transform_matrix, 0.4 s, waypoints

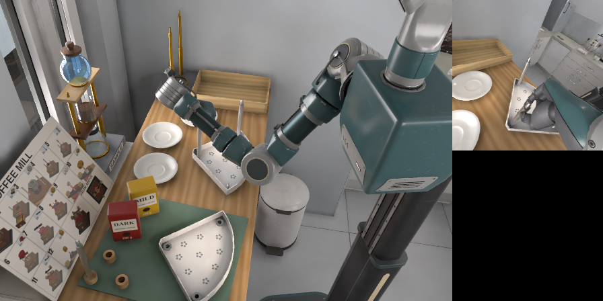R 396 -435 170, 7 -26 -96, -97 -23 0, 3, tips 16 34 124, 16 60 125, 7 45 63, -10 43 56, -22 42 51. Base. Camera 463 564 993, -12 -72 -69, -99 11 5
matrix: 0.221 -0.973 0.066 0.396 -0.938 -0.230 -0.261 -0.435 0.269 -0.005 -0.963 0.170; gripper: 0.003; thumb: 0.016 0.034 0.124; index: 0.016 0.060 0.125; middle: 0.007 0.045 0.063; ring: -0.010 0.043 0.056; little: -0.022 0.042 0.051
base: 0.000 0.000 0.000

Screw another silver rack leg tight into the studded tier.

matrix: 0.459 -0.880 0.126 0.397 -0.853 -0.476 -0.215 -0.436 0.249 -0.008 -0.968 0.164; gripper: 0.005; thumb: 0.016 0.033 0.124; index: 0.015 0.062 0.125; ring: -0.011 0.042 0.056; little: -0.021 0.041 0.051
